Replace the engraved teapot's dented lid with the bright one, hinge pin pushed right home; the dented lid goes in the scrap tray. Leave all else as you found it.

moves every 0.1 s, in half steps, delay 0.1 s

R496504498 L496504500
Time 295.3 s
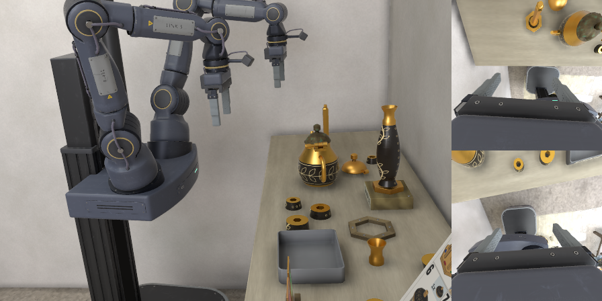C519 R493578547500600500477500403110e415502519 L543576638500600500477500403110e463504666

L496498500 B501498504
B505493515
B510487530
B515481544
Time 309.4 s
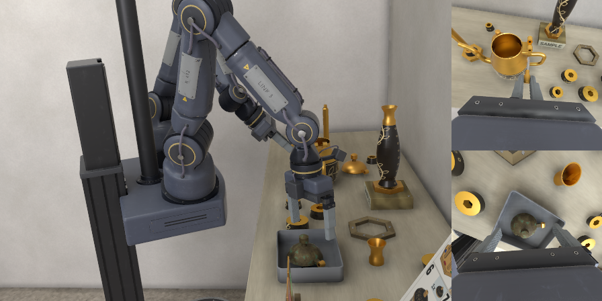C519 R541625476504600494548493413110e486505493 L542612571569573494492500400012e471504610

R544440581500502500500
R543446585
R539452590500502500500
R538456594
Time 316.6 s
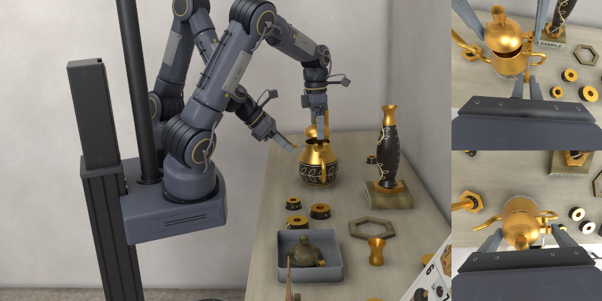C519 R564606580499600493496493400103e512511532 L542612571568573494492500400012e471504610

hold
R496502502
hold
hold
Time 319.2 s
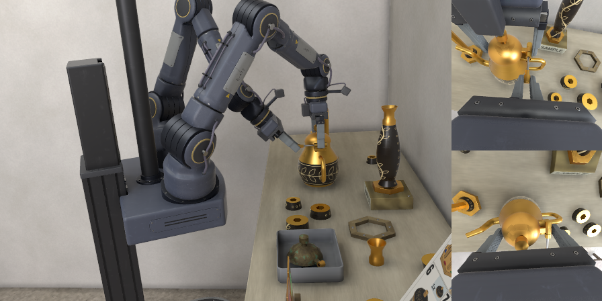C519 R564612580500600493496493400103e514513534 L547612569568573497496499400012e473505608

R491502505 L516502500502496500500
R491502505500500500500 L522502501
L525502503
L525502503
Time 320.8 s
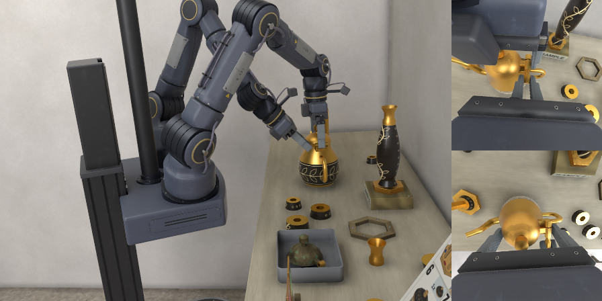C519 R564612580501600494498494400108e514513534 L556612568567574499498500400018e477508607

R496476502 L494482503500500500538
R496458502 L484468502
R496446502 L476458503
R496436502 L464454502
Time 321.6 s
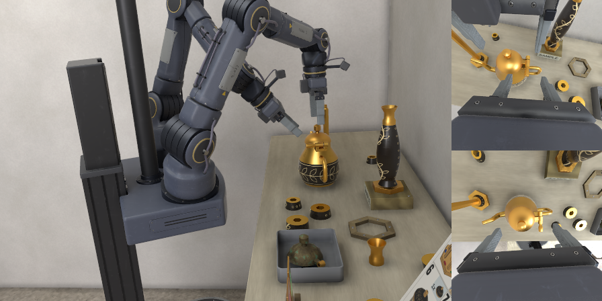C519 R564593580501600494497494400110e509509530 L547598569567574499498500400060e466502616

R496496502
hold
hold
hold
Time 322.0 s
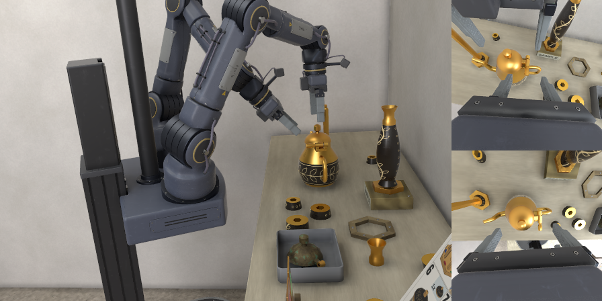C519 R564592580501600494497494400110e508509530 L547597569567574499498500400060e465502617

hold
hold
hold
hold
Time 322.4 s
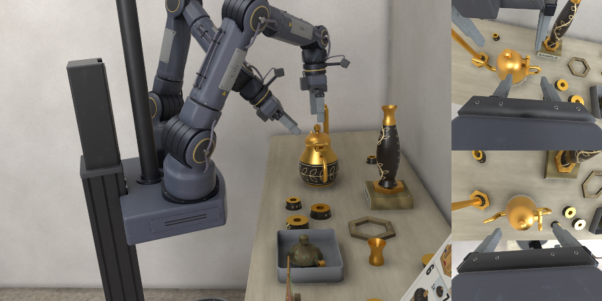C519 R564592580501600494497494400110e508509530 L547597569567574499498500400060e465502617

hold
hold
hold
hold
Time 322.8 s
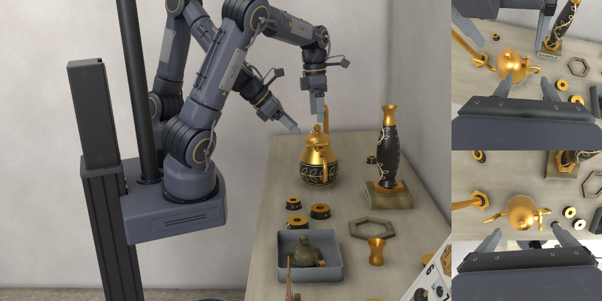C519 R564592580501600494497494400110e508509530 L547597569567574499498500400060e465502617

done
